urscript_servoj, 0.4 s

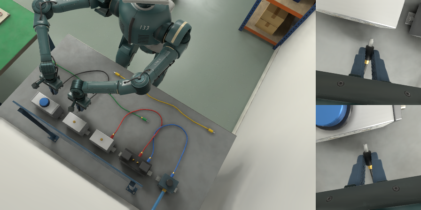R joints 92 41 -104 86 -96 69 -133, 560 -227 54, 20 1 -98, 0 -100 -1, 14. L joints 91 -2 -104 60 -92 73 -116, 558 -51 54, 19 -1 -98, 1 -100 1, 13. Torso joints 362. Base. Camera 792 442 1392, -34 -11 -94, -53 84 9
servoj([1.6123, 0.7211, -1.8210, 1.5068, -1.6697, 1.2069, -2.3215]) # right
rq_move(224) # right
servoj([1.5832, -0.0364, -1.8159, 1.0421, -1.6006, 1.2712, -2.0304]) # left
rq_move(224) # left
set_torso([0.362])
set_base([0.000, 0.000, 0.0000])

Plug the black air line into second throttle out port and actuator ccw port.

servoj([1.6063, 0.7147, -1.8135, 1.4619, -1.6480, 1.2070, -2.3731]) # right
rq_move(255) # right
servoj([1.5788, -0.0262, -1.8151, 1.0246, -1.5986, 1.2676, -2.0578]) # left
rq_move(255) # left
